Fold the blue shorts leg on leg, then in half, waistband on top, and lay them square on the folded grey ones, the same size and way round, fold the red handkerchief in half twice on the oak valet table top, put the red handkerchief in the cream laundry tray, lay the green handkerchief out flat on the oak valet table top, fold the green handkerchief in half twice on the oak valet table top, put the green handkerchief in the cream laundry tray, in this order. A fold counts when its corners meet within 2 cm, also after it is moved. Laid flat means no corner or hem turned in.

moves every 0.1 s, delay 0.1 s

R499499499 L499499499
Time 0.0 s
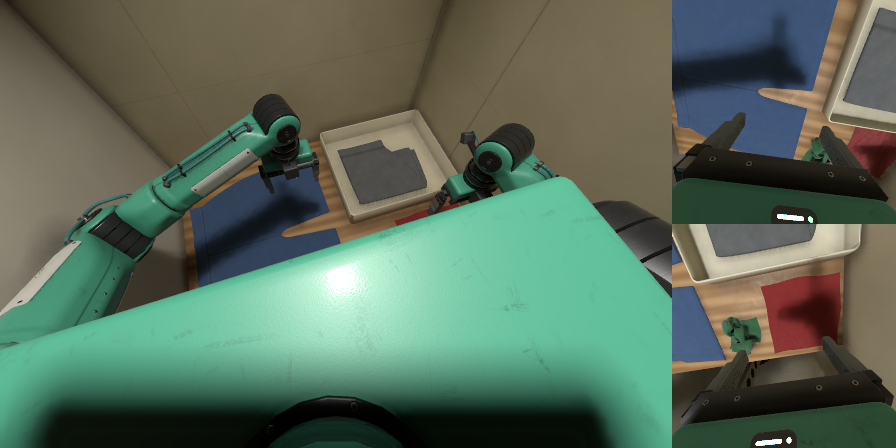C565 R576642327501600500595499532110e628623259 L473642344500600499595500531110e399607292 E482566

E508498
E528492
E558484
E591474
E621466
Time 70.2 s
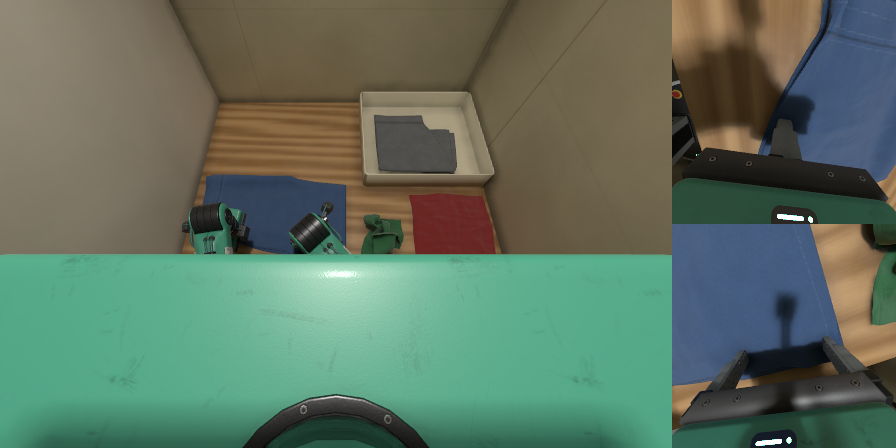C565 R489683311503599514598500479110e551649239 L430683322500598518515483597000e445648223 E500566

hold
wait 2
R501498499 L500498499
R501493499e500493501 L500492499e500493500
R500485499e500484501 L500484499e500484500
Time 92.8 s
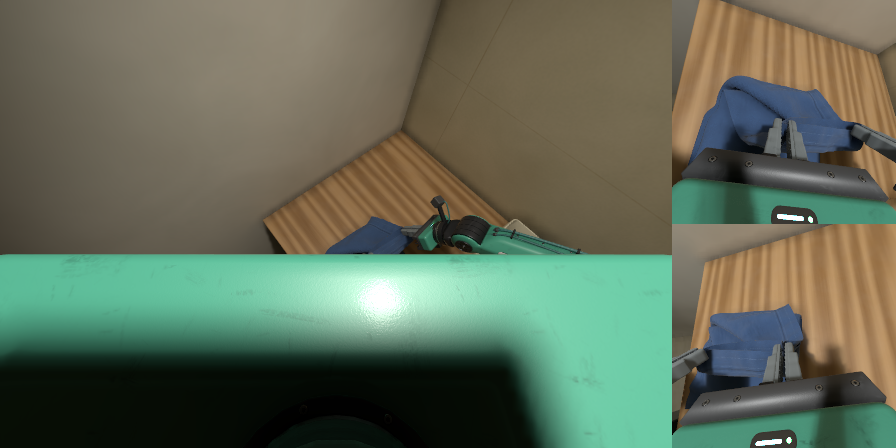C565 R557686326450579536571513570005e648600255 L528686304485574565586478545008e445649254 E500566

R512518483497500498500 L511518483498500499500
R510515485498500498500 L510515485499500499500
R508512488498500498500 L508511488
R505508491 L505508491499500499500
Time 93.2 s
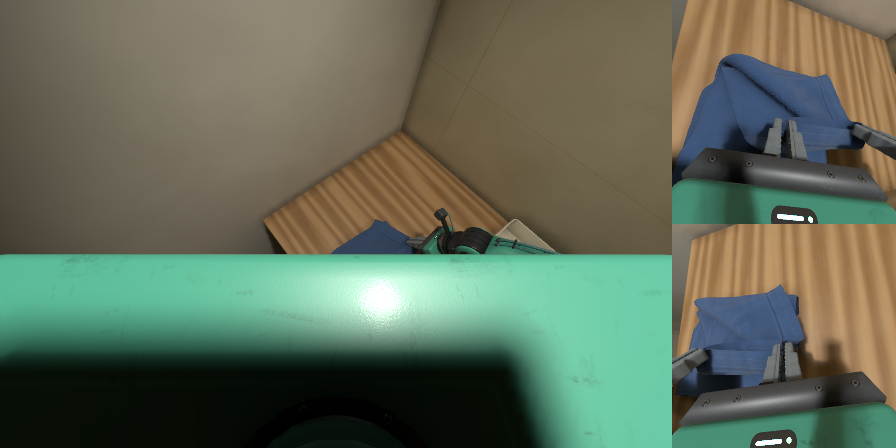C566 R562694320452582533571514569005e649600252 L533694298486575564586477546008e449649251 E500566

R502504495 L502504495
hold
hold
hold
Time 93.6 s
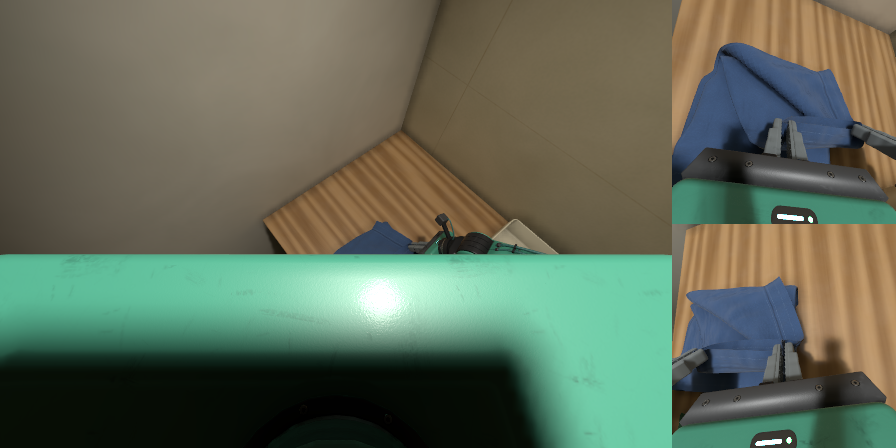C565 R563696318453582532571514569005e649600252 L534695296486576563586477546008e449649250 E500566

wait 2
R499498500 L498499500
hold
R499498500
hold
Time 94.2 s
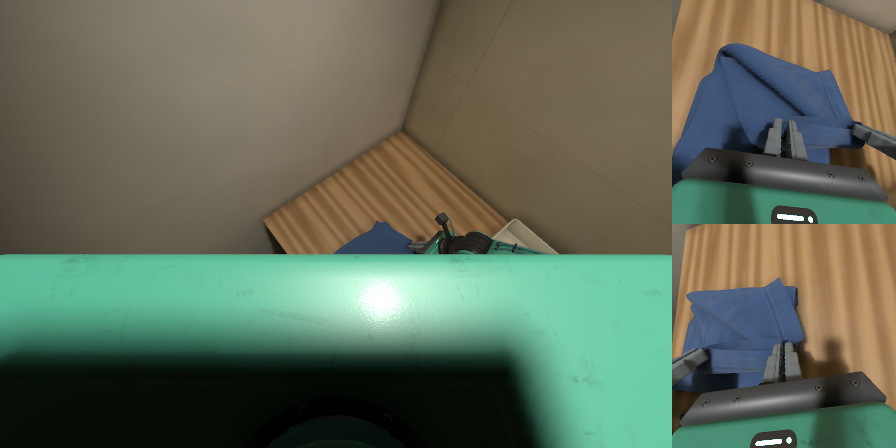C565 R563695319453582532571514569005e649600252 L534695296486576563586477546008e449649250 E500566

hold
E498497
E489481
E475459
E465442
E467446
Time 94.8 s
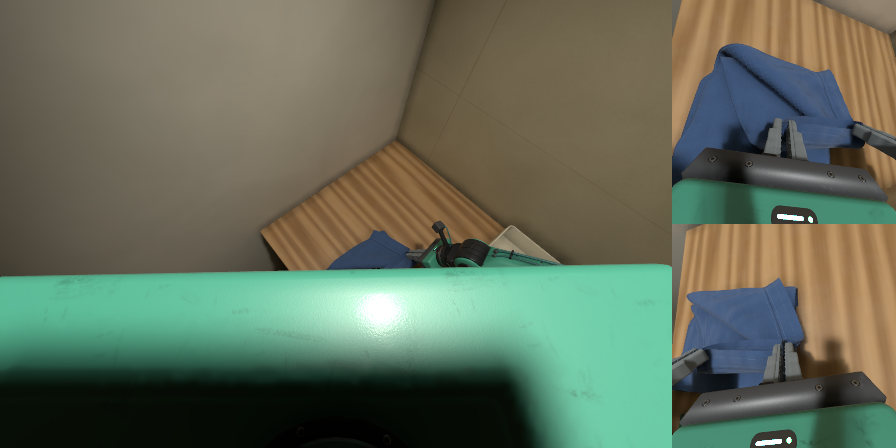C560 R558697320451582529567514573005e648601259 L530697296483576562583477551008e448650246 E497561

hold
hold
hold
hold
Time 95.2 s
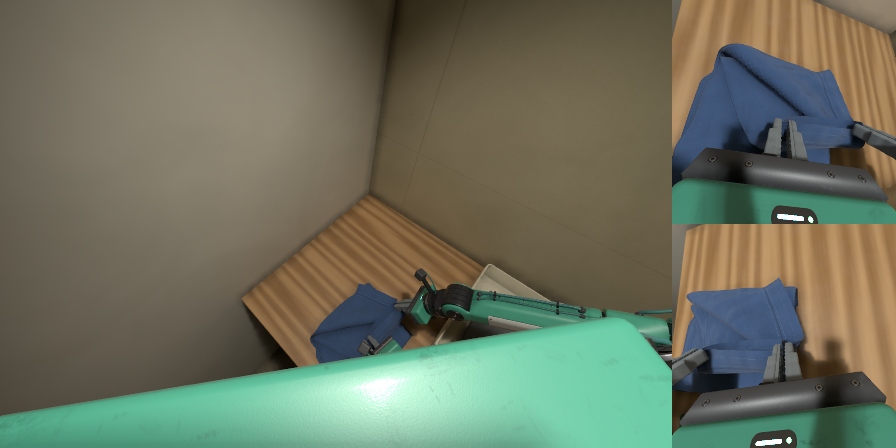C551 R549699322449582525560514579005e645604270 L524699296477576561578477559008e447653238 E491552

hold
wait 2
R501500497 L501501497
R504502494 L503502494
R506504492499500499500 L506504492
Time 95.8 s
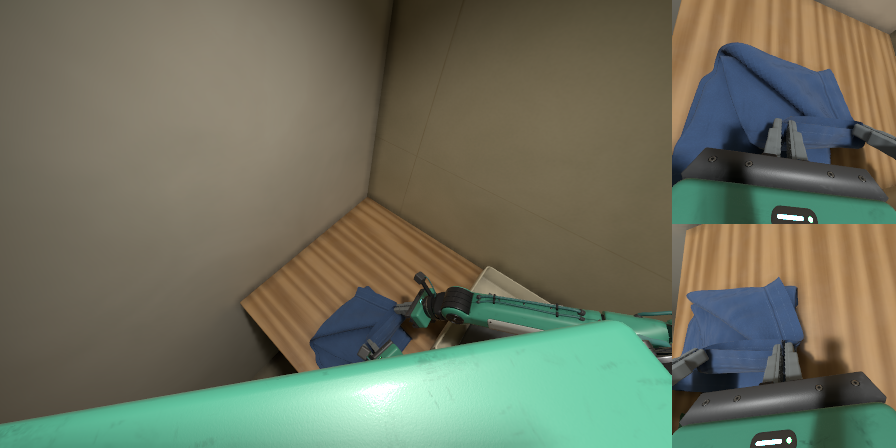C551 R550700322449582524560514579005e645604270 L525700295477576560578477559008e448653237 E491552

R507505490 L507505491501500500500
R508506490 L507506491
R508506490499500499500 L507506491
R507506491 L507506491500501499500
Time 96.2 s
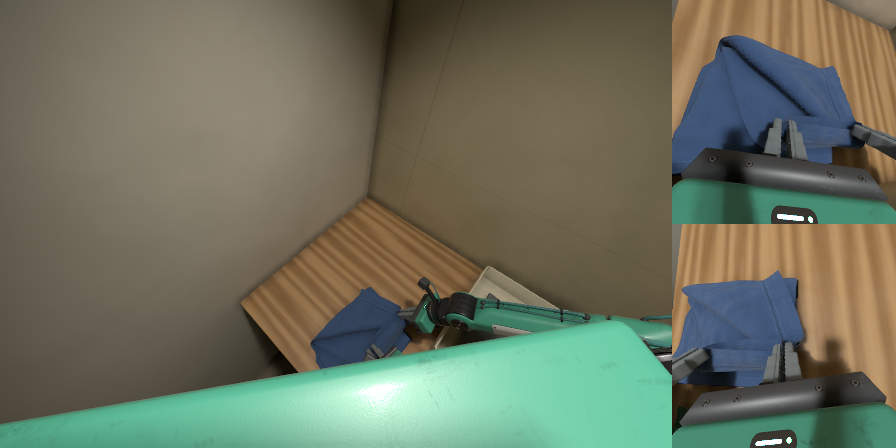C551 R553702319449583524560514579005e646603268 L527702292477576561578477559008e450653236 E491552

R506506493499500498500 L506506492
R504505494 L504505494
R503503496 L503503496
L501502498
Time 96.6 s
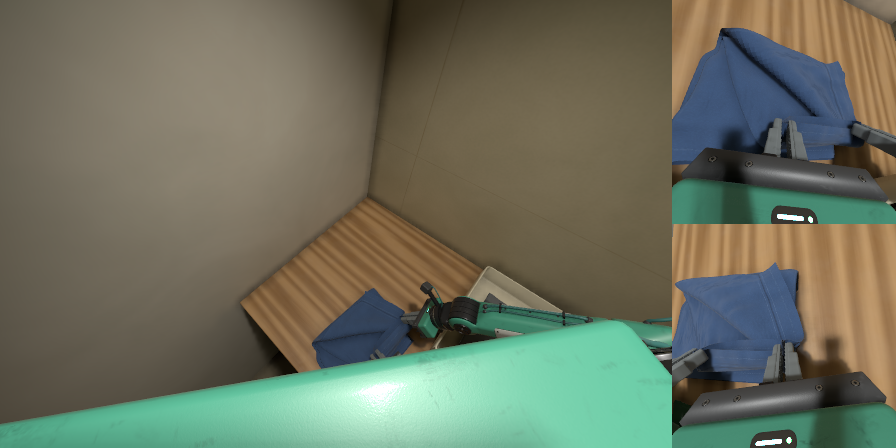C551 R555705316451584522560514579005e646602267 L530705290478576561578476558008e452653234 E491552

R500500498
hold
hold
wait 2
R496493502 L495493503e497500505
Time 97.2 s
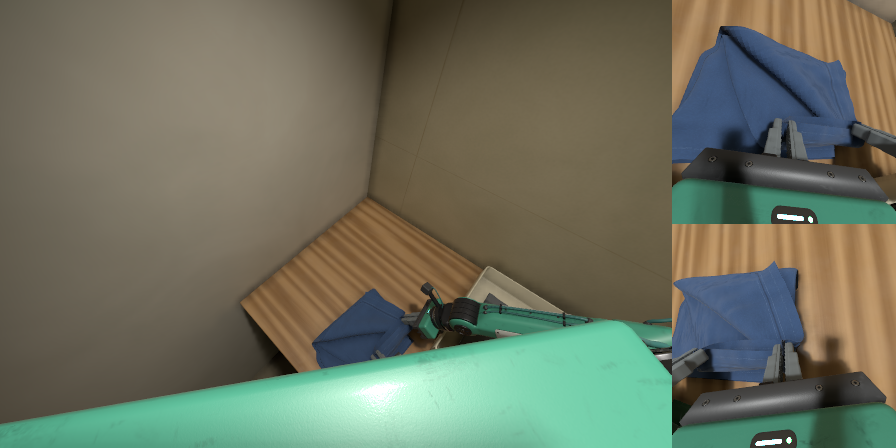C551 R556705316451584522560514579005e647602267 L530705290478576561578476558008e453652234 E491552

R492487506 L490487507e493500508
R487481510501500501500 L486481512500499501500e489500508
R484477513 L483478514e488501508
R483475514501500501500 L482475515e486501509
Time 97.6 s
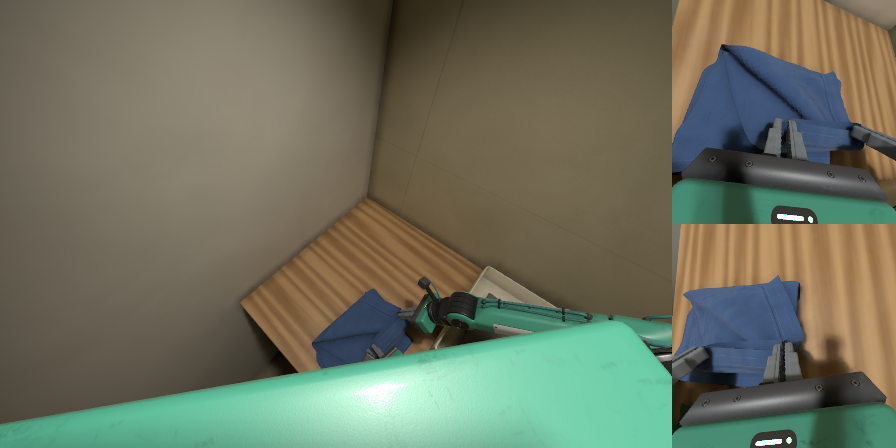C551 R551699320450583523560514579005e646602269 L526698294477576561578477558008e448653237 E491552

R481473515502500502500 L480474517e485500510
R480473516503500503500 L480473517501500501500e486499511
R481473516503500503500 L480473516e487499511
R481472516503500504500 L480472516502500501500e488499512
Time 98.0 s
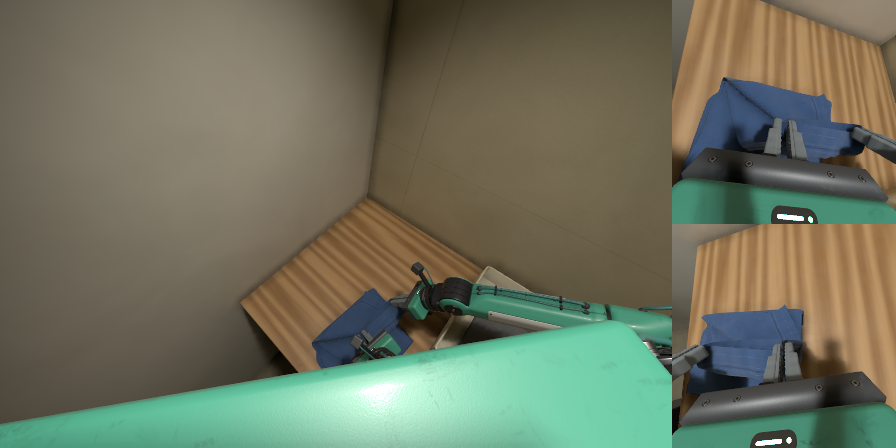C551 R545689326448581525560514579005e646602271 L519689301476575561578477558008e443653240 E491552

R480472516503500504500 L480472517502499502500e488498512
R479473517504500503500 L480473517e489498513
R479474518503500503500 L479475517501500501500
R477476520503500503500 L477477519501500501500
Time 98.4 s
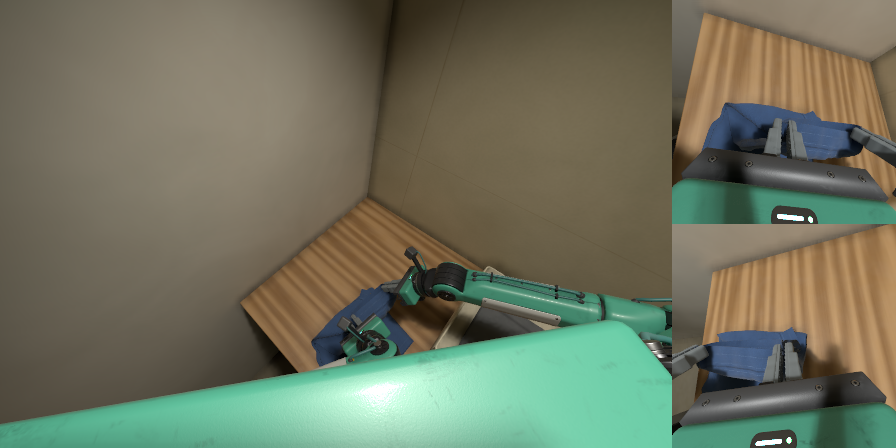C551 R537678333444577529559513580005e644603275 L510678308475574563578477558008e438652245 E491552

R476478520502500502500 L476478520501500501500
R476480521502500501500 L475481521501500501500
R476482521501500501500 L475482521501500501500e484495515
R477485519501500501500 L477485519501499501500e485495514
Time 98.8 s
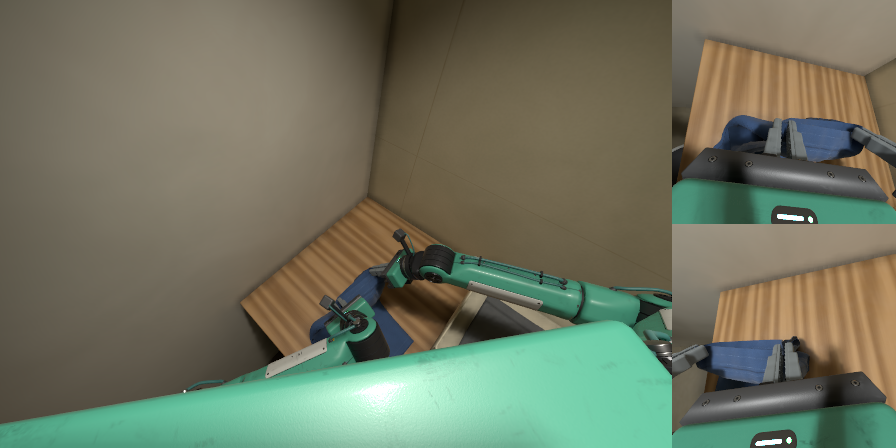C551 R526669343441575531559513580005e637608282 L500669318474573564579478558008e429650251 E491552

R479488517 L480488517501499501500e487495511
R484491513 L484492512501500501500
R488493509 L488493509
R493495504 L493496504
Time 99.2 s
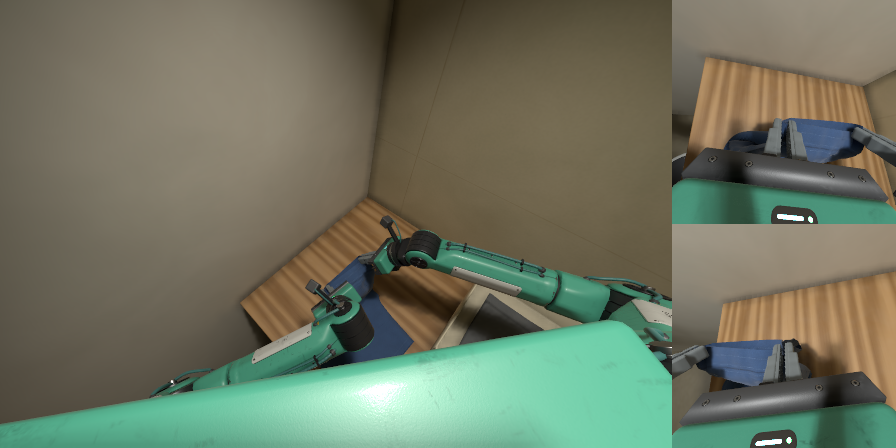C551 R519665349441574531558513580005e632611288 L493665324473572564579478558008e425649254 E491552

hold
hold
hold
hold
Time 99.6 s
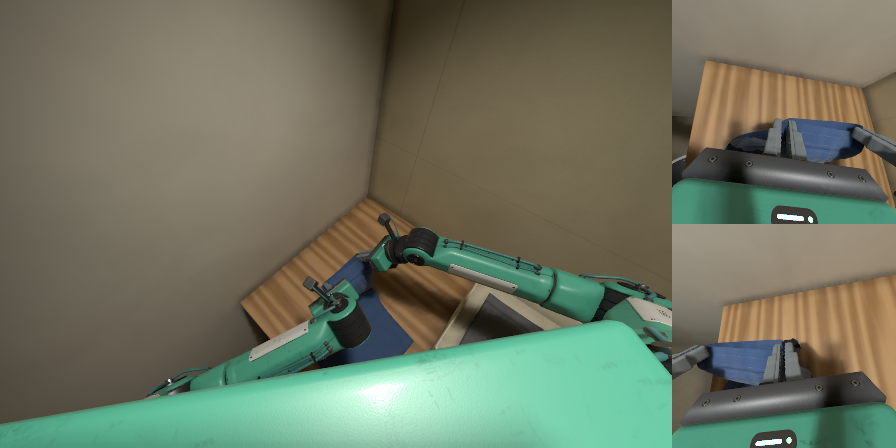C551 R519665350441574531559513580005e631612288 L492665324473572564579478558008e424649254 E491552

L499499499
hold
hold
hold
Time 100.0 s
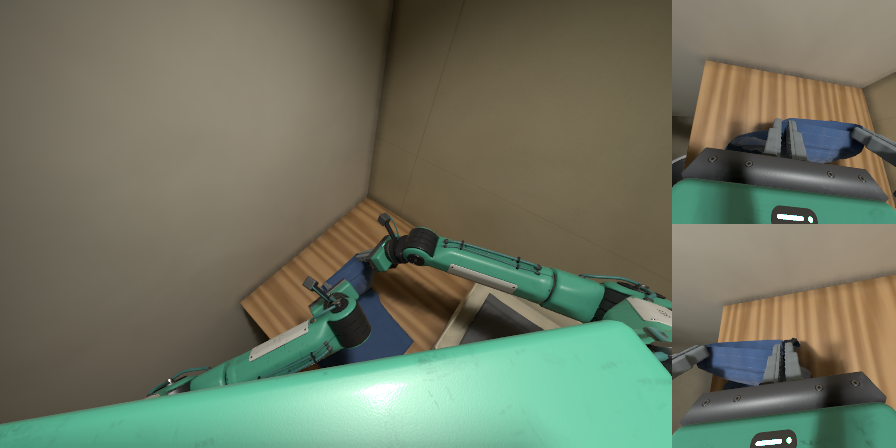C551 R519665350441574531559513580005e632612288 L492665325473572564579478558008e425649254 E491552

hold
hold
hold
hold
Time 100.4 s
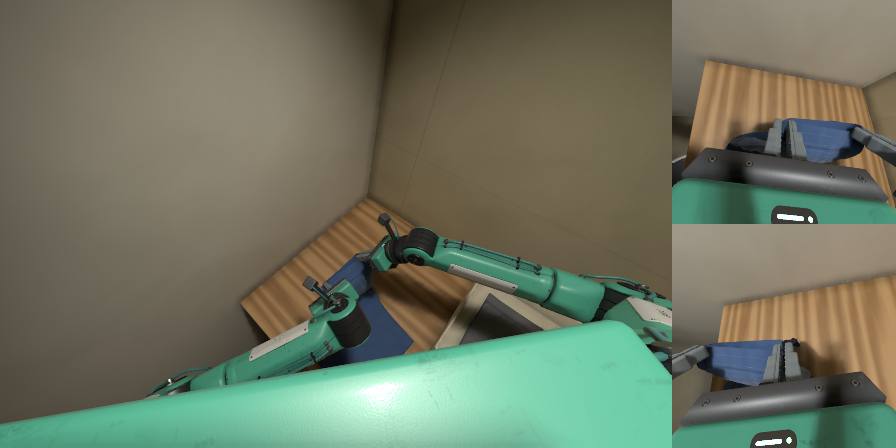C551 R519665350441574531559513580005e632612288 L492665325473572564579478558008e425649254 E491552

hold
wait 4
R503502495 L503503494
R508506490 L508506490
R513510485 L513509486
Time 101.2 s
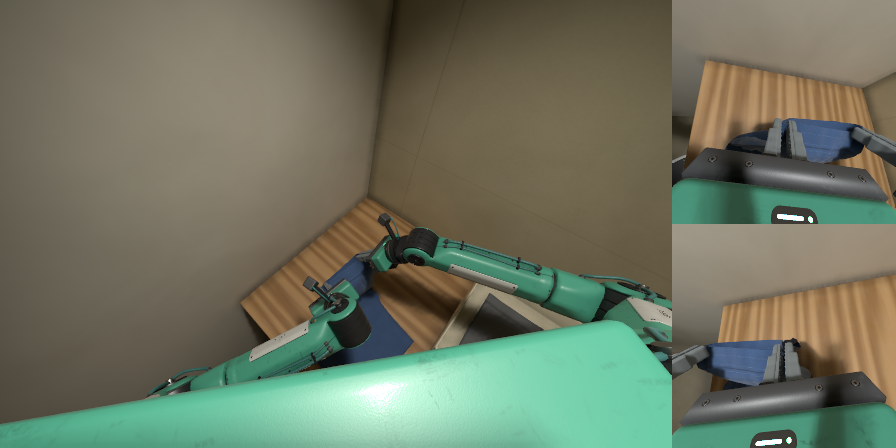C551 R519665349441574531559513580005e632611288 L493665324473572564579478558008e425649254 E491552

R515512482 L515511484
R516513482 L516514482e510503493
R517515481 L517516481e510503493
R517516482 L517516482499501499500
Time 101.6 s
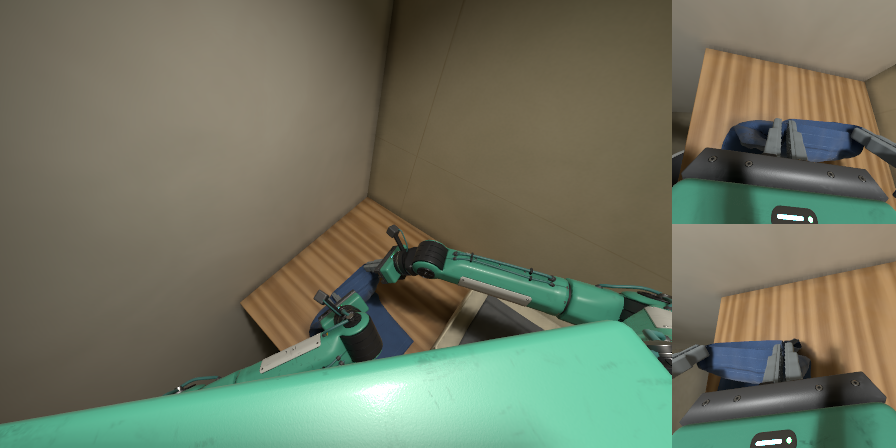C551 R525670343441574531559513580005e637609282 L499670318473572564579478558008e429650250 E491552

R517517483 L517517483
R517518483 L516518483
R516519482 L516518483
R516519483500500499500 L516519483
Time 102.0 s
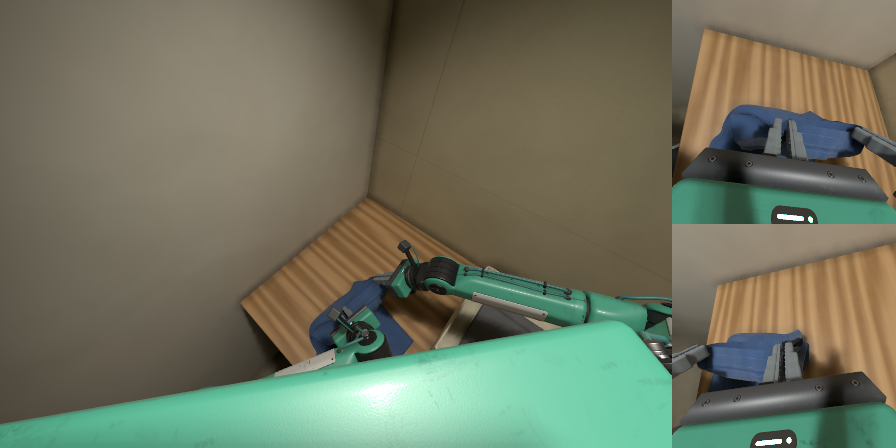C551 R534679336441574531559513580005e642606274 L507679310474572564579478557008e435652245 E491552

R516519484 L516519483
R516520484499500499500 L516520484e513501494
R516520484499500498500 L516519484e513501495
R515519484498500498500 L515520484e513501494
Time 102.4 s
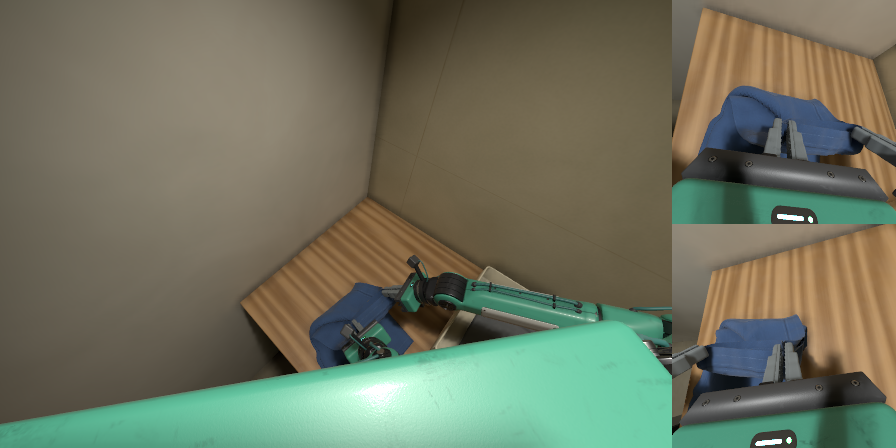C551 R541687329442575531559513580005e644605270 L514687304474572564579478557008e440653242 E491552

R515519484498500498500 L515519484
R514517486498500498500 L514517485
R512515487498500497500 L512515487
R509512490 L509511490
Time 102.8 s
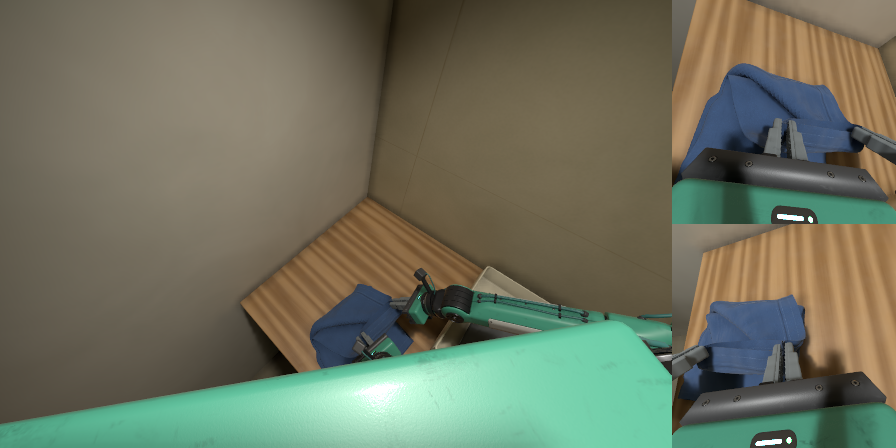C551 R546695324443577529559513580005e645604268 L520694299474572564579478557008e445653239 E491552

R507509493499500499500 L506508492
R503504495 L503504495
R501500498500500499500
hold
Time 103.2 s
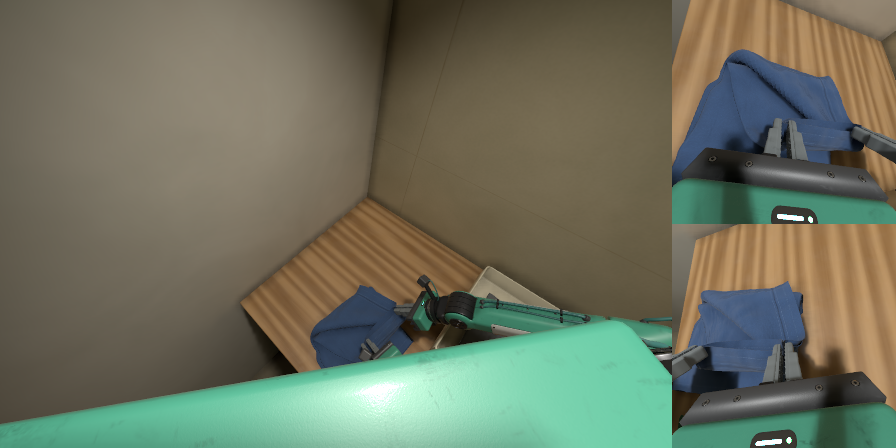C551 R549699321445579527559514579005e646604267 L523698296474572564579478557008e448653237 E491552

hold
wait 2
R499499499500500500525 L499499499501500500521
hold
L499499499501500500500
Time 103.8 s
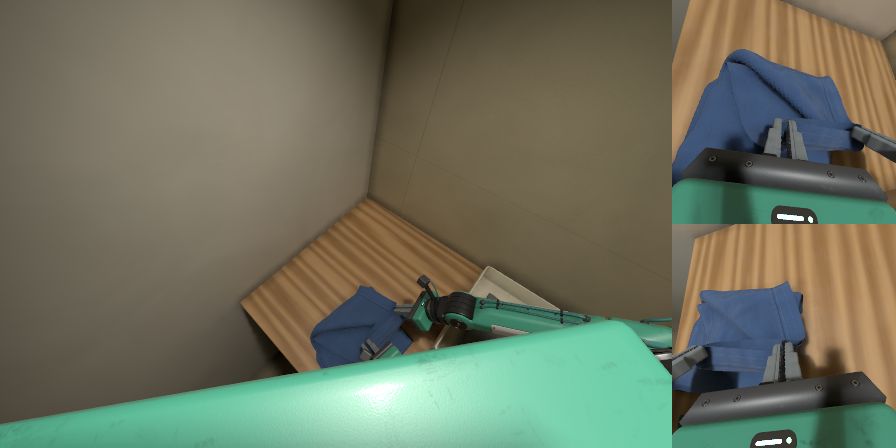C551 R549699321445579528559513579017e646604267 L523698296474572564579478557021e447653237 E491552

R499498499
R500493499499500499500 L499494499499499499500
R500487499498500498500 L499487499497499498500
R500481501497500497500 L499481499495499497500e500500503
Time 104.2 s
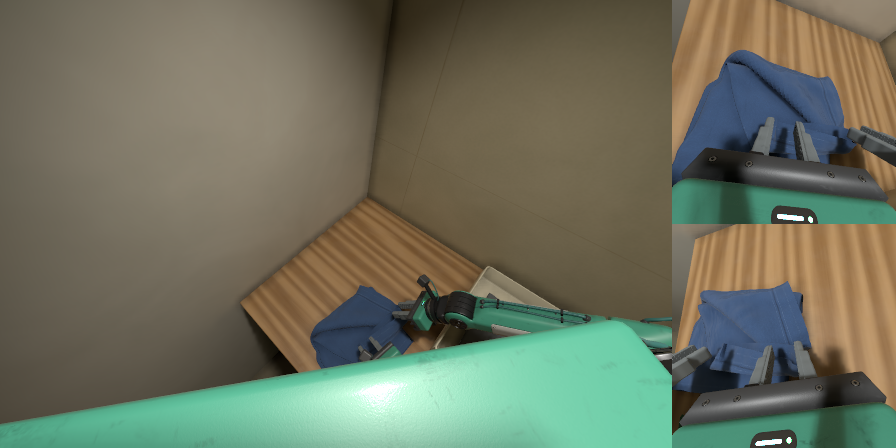C551 R549698321446579527559514579030e646603268 L523697296474572564579477557029e447653237 E491552

R500478503497500495500 L498479500493498496500e499500503
R499476507495500494500 L496479502491498495500e499500502
R497476510494500493500 L494481503490498494500e499500501
R496479512495500493500 L493484505491498495500
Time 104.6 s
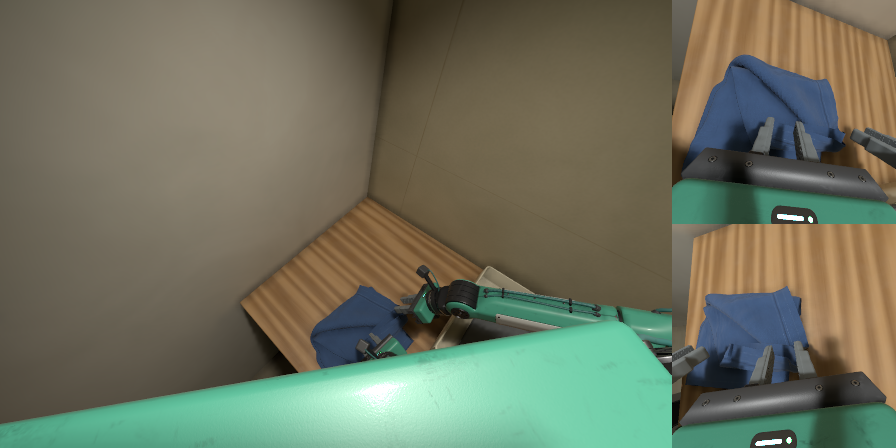C551 R550689323451584523560514579030e647599271 L523689296477579556576479561029e447653238 E491552

R495484511496500494500 L492488506492498496500
R495488509496500495500 L493492505494498497500
R496491507497500496500 L494495503496499498500
R498495504
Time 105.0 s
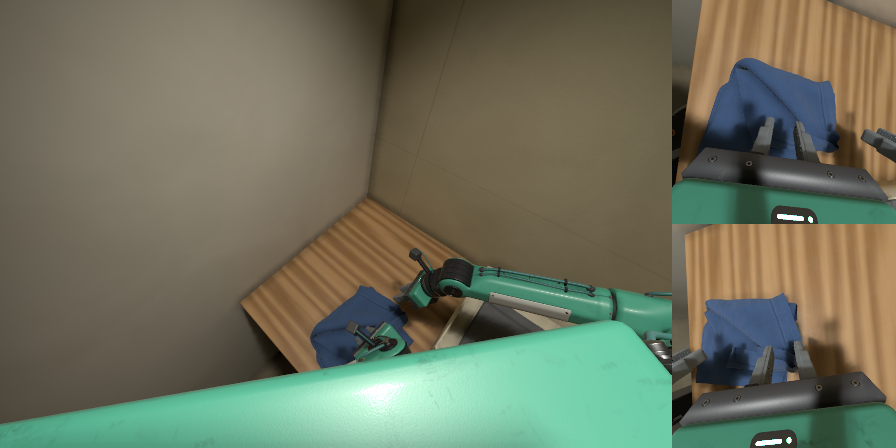C551 R548682328459590516562514578030e645599277 L520684299481587545573482566029e446653238 E491552

L498498500500500499500
L499499499
hold
hold
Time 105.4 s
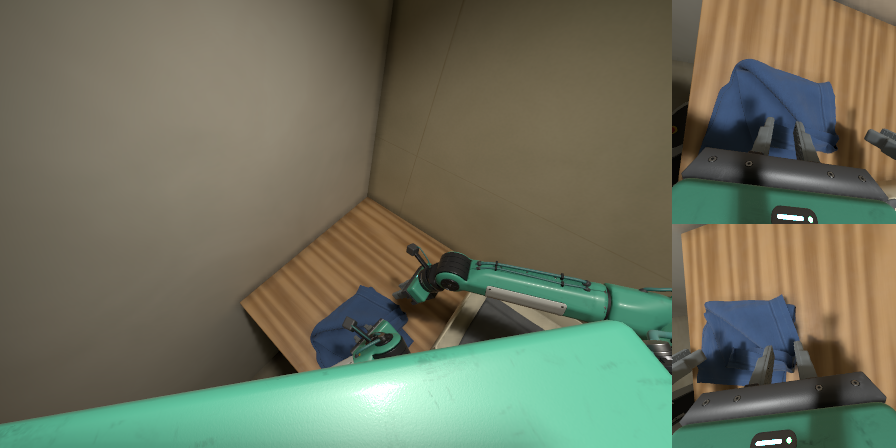C551 R548681329460590516562514577030e645599277 L519683299482588544573481566029e445653238 E491552

hold
R499500499
hold
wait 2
R496503500499501499470 L497504502499500498470
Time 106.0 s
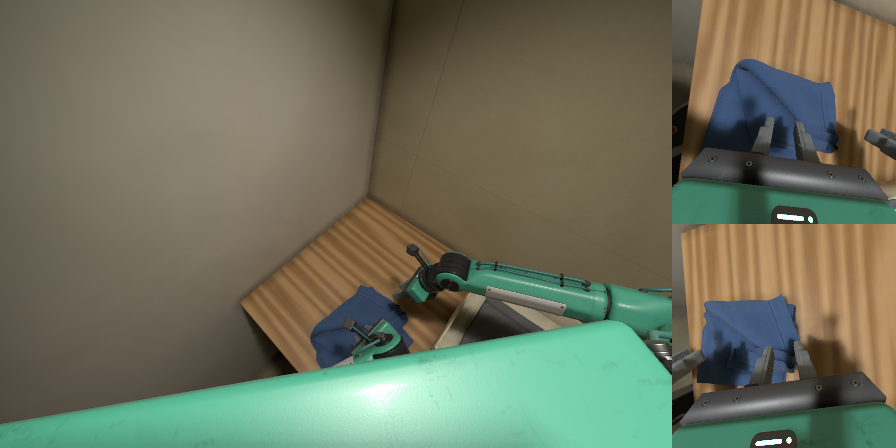C551 R548682329460590516562514577030e645599277 L519684299482588544573481566029e445653238 E491552

R493507502498501497500 L495509505498500496500
R490511504496500495500 L493514508497501493500
R490513504495500494500e484515515 L493517510496501492500
R490516504495500494500e482515516 L493521510496501491500
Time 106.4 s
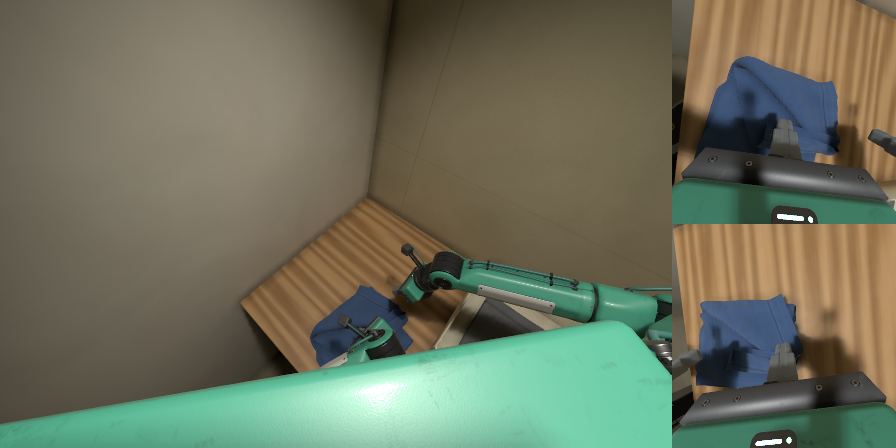C551 R545686331464593512563514576000e640605282 L517688302489590541572479566000e441653238 E491552

R491519502494500493500 L495523509496501490500
R493522500494500493500 L497524506496501489500e484500500
R495523498494500493500 L499525504496501489500
R497523498495500494500 L501525502496501492500
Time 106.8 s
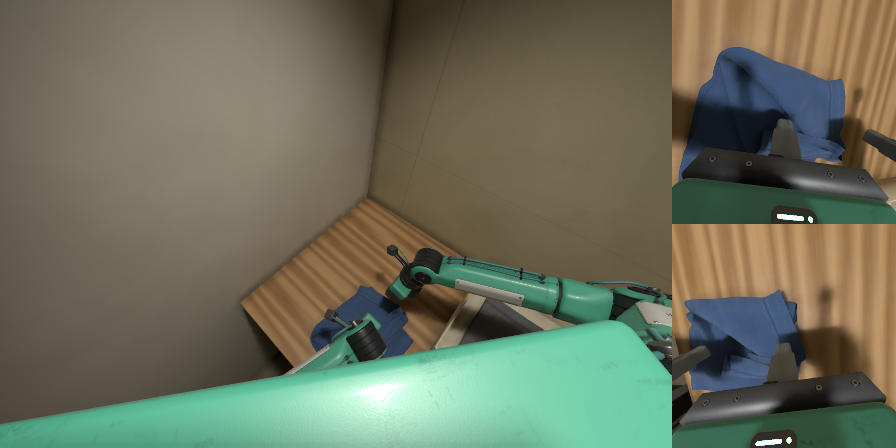C551 R542693331472596505564515575000e634610286 L516697305500593536570474567000e437653237 E491552

R498524497497500496500 L502525500496501495500
R499523496498500497500 L502523500497500496500
R499520496498501497500 L502520500498500497500
R498515498498500498500 L501515499499500498500
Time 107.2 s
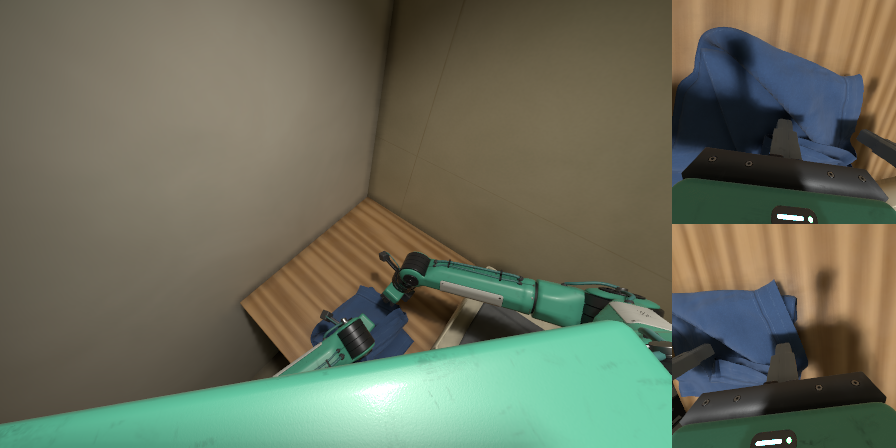C551 R542704331479598499565515574000e627617288 L517709306510595531567471568000e436653236 E491552

R499511498499500498500 L500510500499500498500
L499506499
R499501498 Le498499505
R500499499500500500500
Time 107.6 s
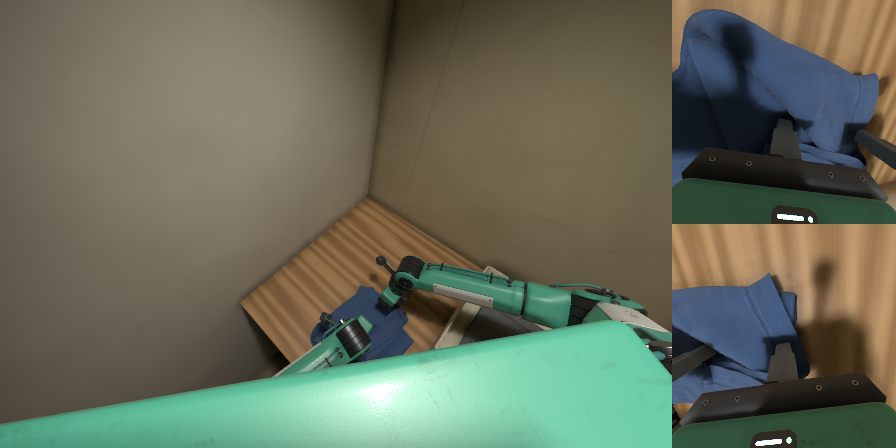C551 R542709330481598498566514574000e625618288 L517713306512595529567471569000e435653237 E491552

hold
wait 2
R499499499
R500499498 L501499499
R502500496 L502499497
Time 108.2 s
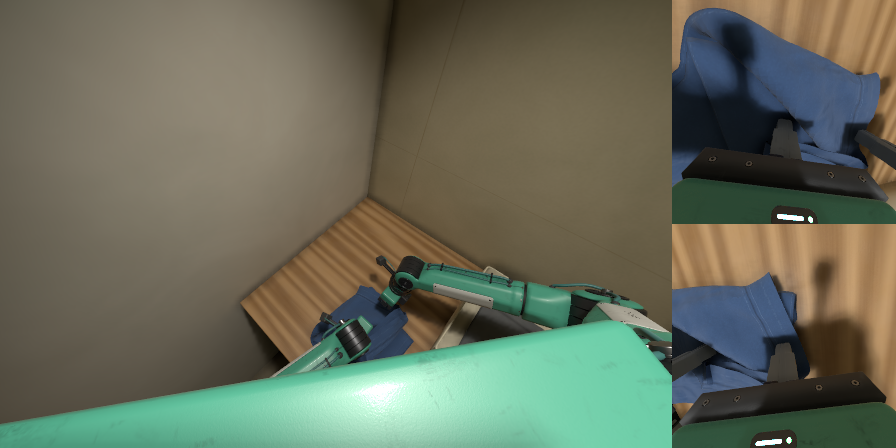C551 R542709330481598497566515574000e625618288 L517713306511595529567471568000e435653237 E491552

R505500494 L504499495
R507500492 L506499493
R508499491 L508499492
R509499490 L508499491500501500500
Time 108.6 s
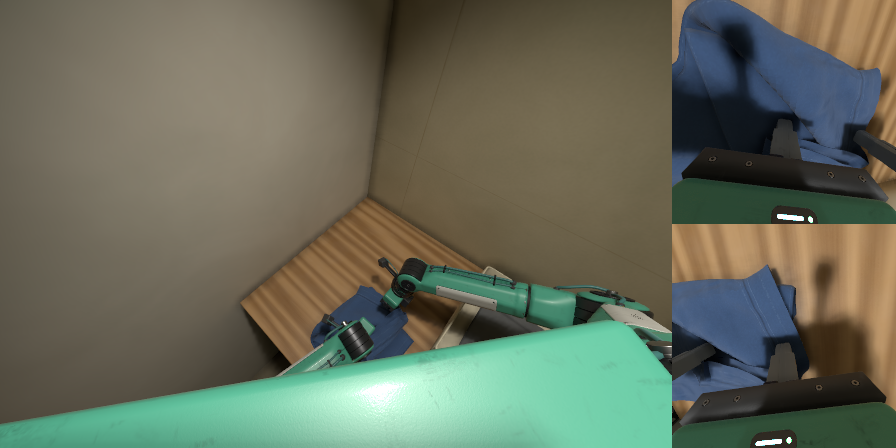C551 R544709328481598497566515574000e627618286 L519713305511595529567471569000e436653236 E491552

R510500490 L508499491
R510500490 L508499491
R509499490 L509499491
R509498490 L509498490501500500500
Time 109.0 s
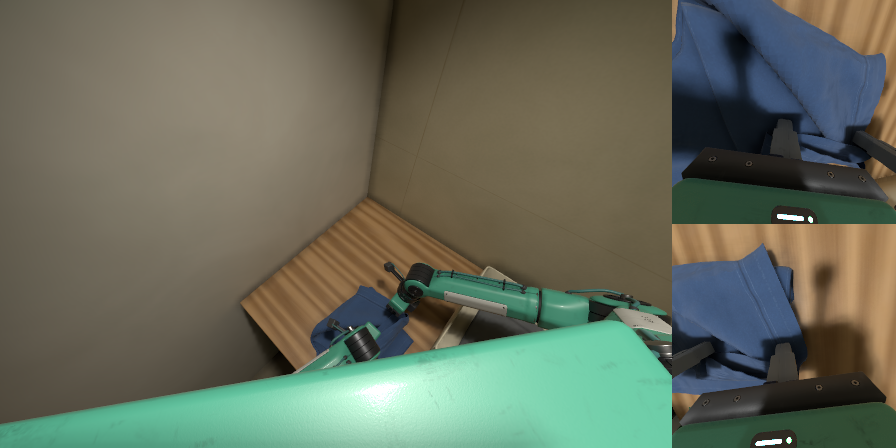C551 R549709324481598498566514574000e632615283 L523713301512595529567471568000e440653234 E491552

R509498490 L508497491501500501500
R509497491500499501500 L508495491501500501500
R507496492501499501500 L508494491501500501500
R506495493501500501500 L507494492501500501500
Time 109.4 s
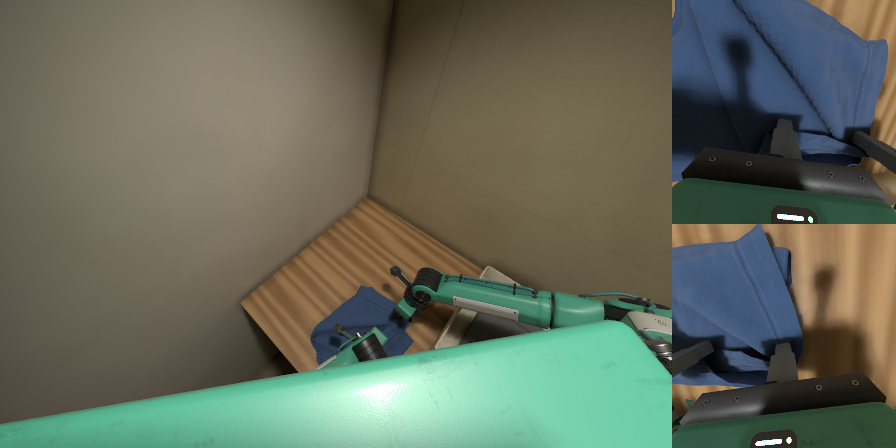C551 R552709321480598498565515574000e634613281 L527712298511595530568471568000e442654233 E491552

R504496494 L505495494
R503497495 L503495495
R502498496 L501497497501500500500
R501498498 L500498498
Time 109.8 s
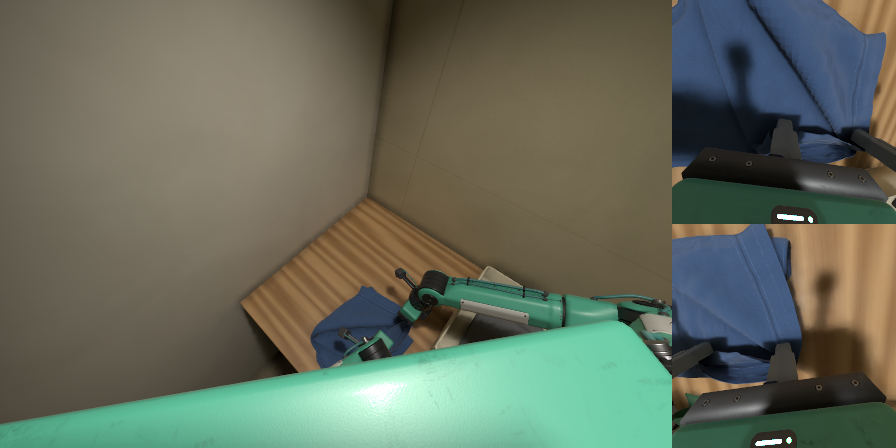C551 R554707319479598498565515574000e637611280 L529710296510595531568471567000e444654232 E491552

R500499499501500500500
hold
R499499499
hold
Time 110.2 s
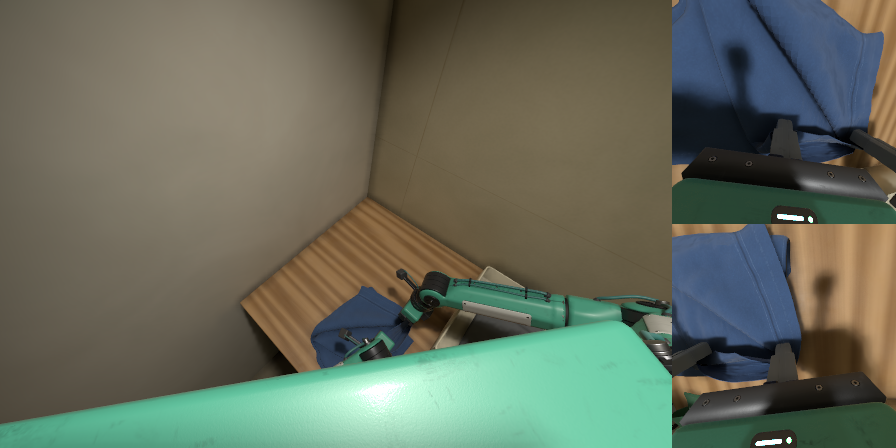C551 R555707319479598499565514574000e637610279 L529710296510594532568471567000e444654231 E491552

hold
R501498497 L501498497500500501500
R503496495500500501500 L503496495
R505495494 L506495493501500501500
R506495493 L507494491e505500500
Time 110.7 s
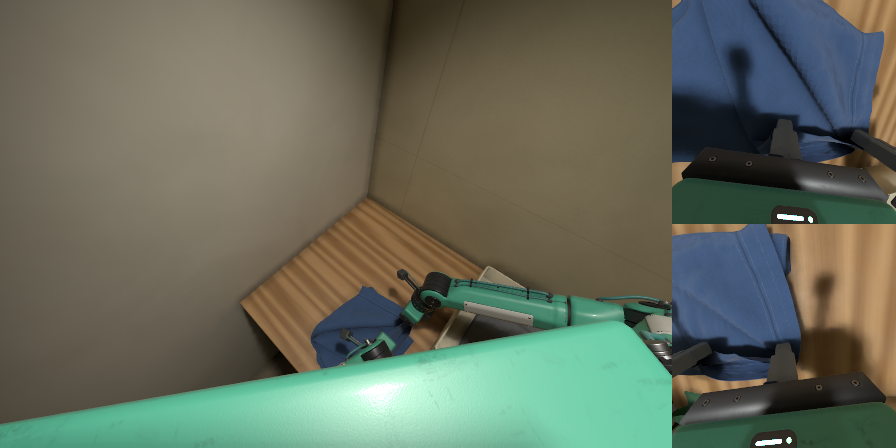C551 R555707318479598499565515574000e638609278 L530709295509595531568471567000e445654231 E491552

R508496491 L508495490501500501500
R508496490 L508496490501500501500
R508497490 L509498489501500501500
R509497491 L509499488501500501500
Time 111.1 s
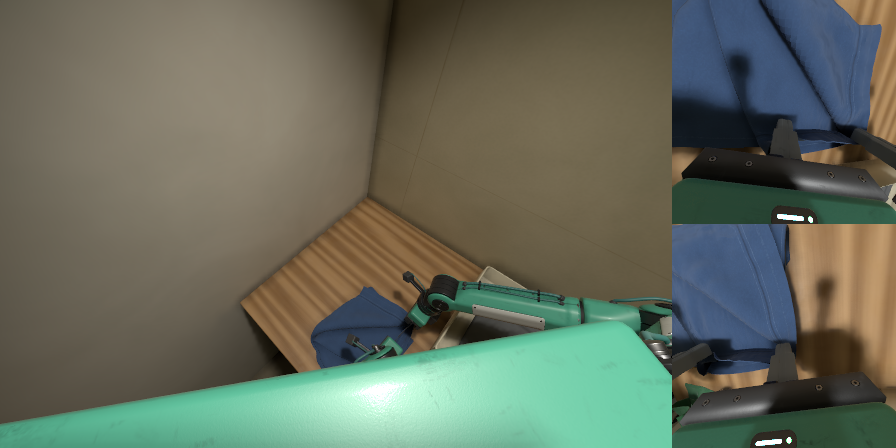C551 R559705314479598499565515574000e642606276 L534707291507594533569471567000e448653230 E491552

R508498491 L508499489501500501500
R507499492 L507499491
R505499493 L505500493
R503499495 L503500495501500500500
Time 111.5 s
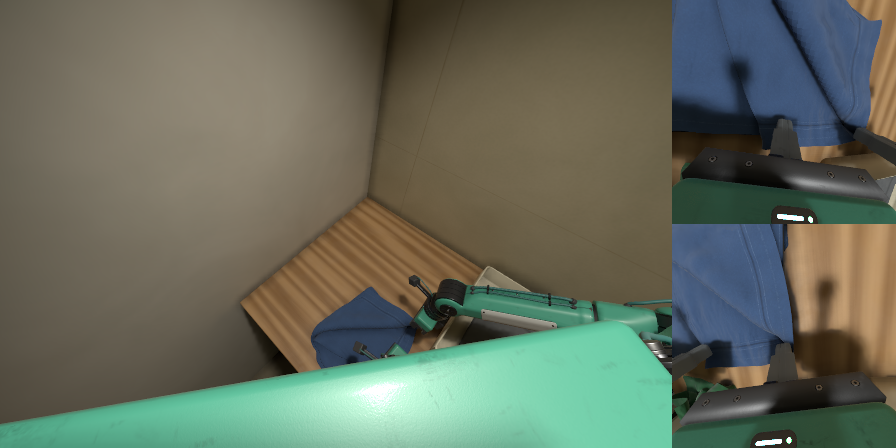C551 R562705312479598499565515574000e644603275 L537707287506594534569472566000e450653228 E491552

L501499497
R500499499 L500499498
R500499499
hold
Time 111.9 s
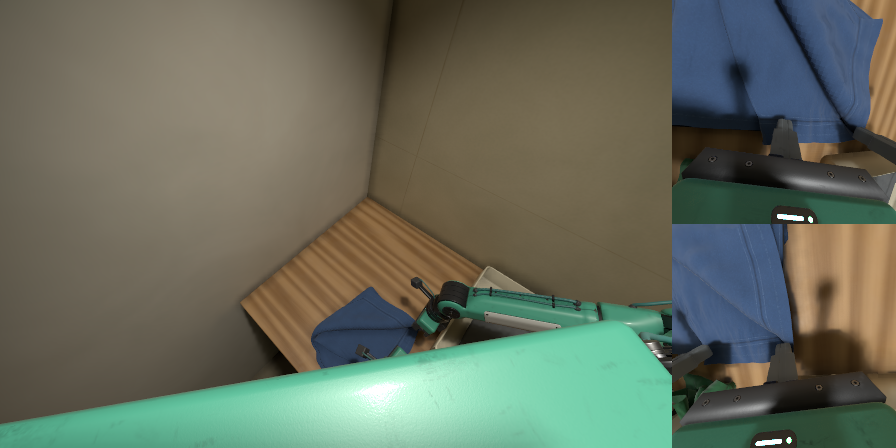C551 R563705311478598499565515574000e644603274 L538707286506594535569471566000e451653227 E491552

hold
hold
R499490502 L494491500501500500500
R497480505 L488481501502500500500e490501501
R495472509 L482472502504500500500e484502501
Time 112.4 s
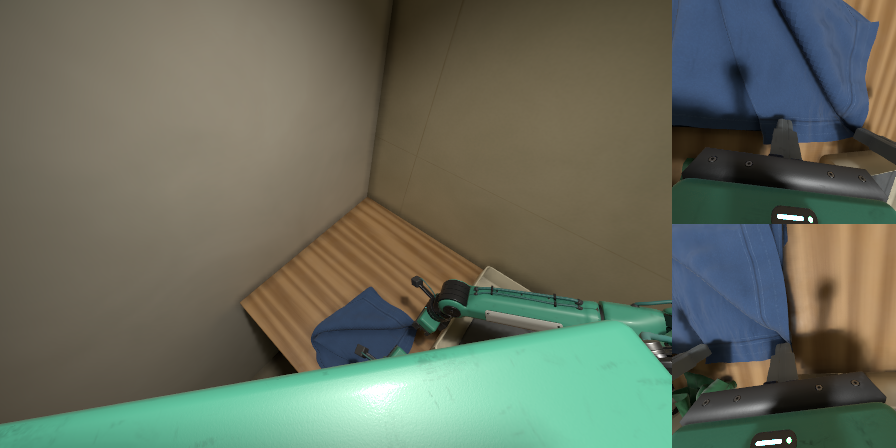C551 R563701312479598499565515574000e645601274 L536704286506593536569470566000e448653227 E491552

R493470510 L478469504505500500500
R491477510500495499500 L475474505504501501500
R489487510500489498516 L474481506502501501522
R488494510500485497500 L474487507
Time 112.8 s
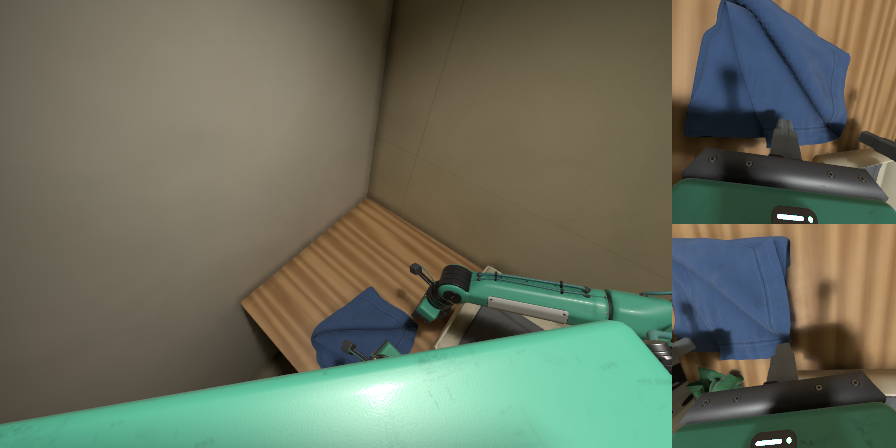C551 R560692317480598498559514579000e645599278 L526693289506591540570467564001e440654227 E491552

R489496509500484497528 L475489507499500501540e481499504
R489497509500483497500 L476490506499501501522e482499506
R488497509500483497508 L477491506e482499505
R488497510500483496500 L477493506
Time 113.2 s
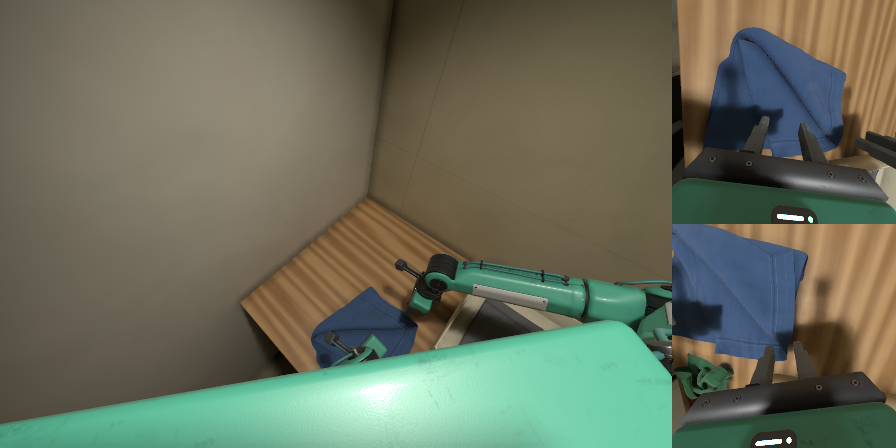C551 R555691321485599493539512591036e640603284 L517689292505592539571469563044e432654228 E491552

R488497509500484496500 L477493507499500500500
R488498510499484497500 L476494507499501500500
R489498510499484497500 L476494508
R488498511500483496500 L475496507500501501500
